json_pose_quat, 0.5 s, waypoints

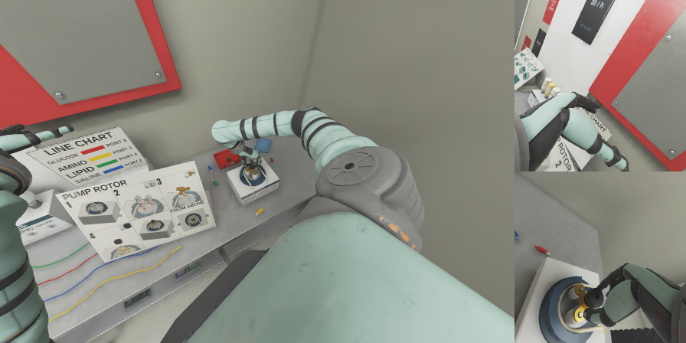R 401 -378 157, 0 1 -100, -77 -64 0, 21, tips 12 16 104, 13 63 105, 5 37 62. L 507 46 522, 62 -75 -21, -76 -65 8, 81, tips 13 10 103, 18 -89 104, 3 -89 105. Base. Head -45 52. Camera 47 -54 725, 44 -44 -79, -71 -71 0
{"right": {"position": [0.401, -0.378, 0.157], "rotation": [0.004, -0.905, 0.426, 0.003], "gripper": 0.021, "thumb": [0.012, 0.016, 0.104], "index": [0.013, 0.063, 0.105], "middle": [0.005, 0.037, 0.062]}, "left": {"position": [0.507, 0.046, 0.522], "rotation": [0.288, 0.718, -0.303, 0.556], "gripper": 0.081, "thumb": [0.013, 0.010, 0.103], "index": [0.018, -0.089, 0.104], "middle": [0.003, -0.089, 0.105]}, "base": [0.000, 0.000, 0.000], "head": [-0.784, 0.903]}

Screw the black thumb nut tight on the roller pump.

{"right": {"position": [0.402, -0.378, 0.157], "rotation": [0.003, -0.914, 0.406, 0.001], "gripper": 0.020, "thumb": [0.013, 0.018, 0.104], "index": [0.013, 0.061, 0.105]}, "head": [-0.782, 0.901]}
